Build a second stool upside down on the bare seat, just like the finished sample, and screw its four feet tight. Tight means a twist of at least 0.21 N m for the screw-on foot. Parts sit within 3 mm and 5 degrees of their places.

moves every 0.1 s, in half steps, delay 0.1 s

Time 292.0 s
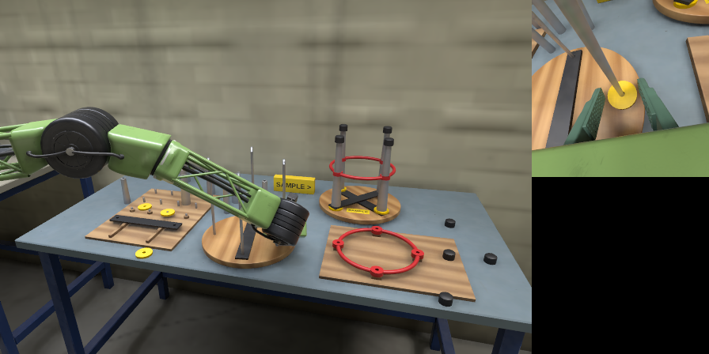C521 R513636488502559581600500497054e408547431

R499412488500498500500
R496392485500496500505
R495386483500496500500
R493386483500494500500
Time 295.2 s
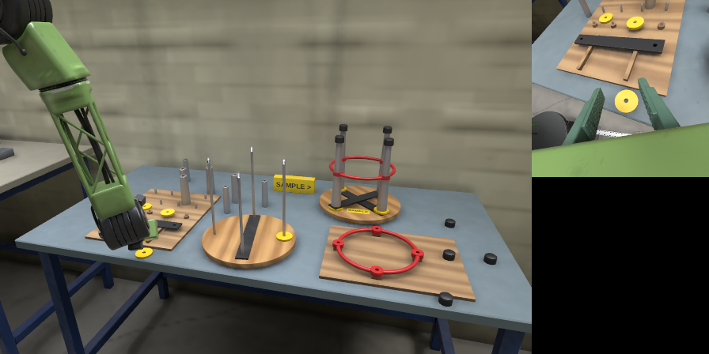C521 R411634477481559578597500523056e387486426

R500520500
R500538500
R500546500501500502500
R500538500
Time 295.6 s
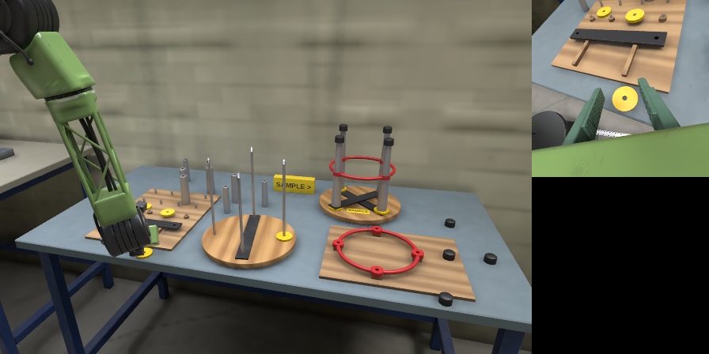C521 R411640477481559579597500523056e390492426

R500530500
R500520500
hold
hold
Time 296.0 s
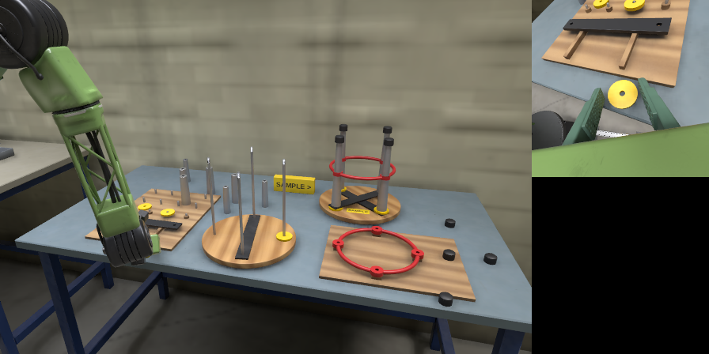C521 R411645477481559579597501523056e393496427

R500500500500500500460
R500500500500500500460
R500500500500500500460
R500500500500500500460
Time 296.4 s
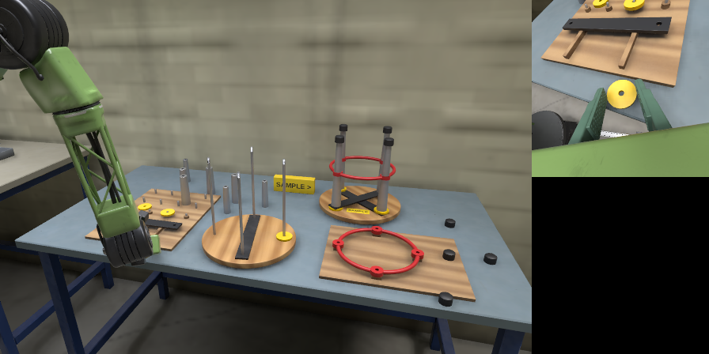C521 R411645477481559579597500523046e393496427

R500500500500500500490
R500500500500500500490
R500500500500500500490
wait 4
R500482500
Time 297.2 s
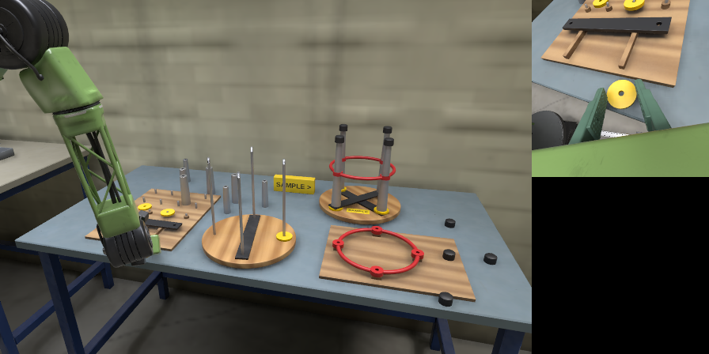C521 R411645477481559579597500523045e393496427

R504460499
R520436497500502500500
R540420493
R554410491502506499500
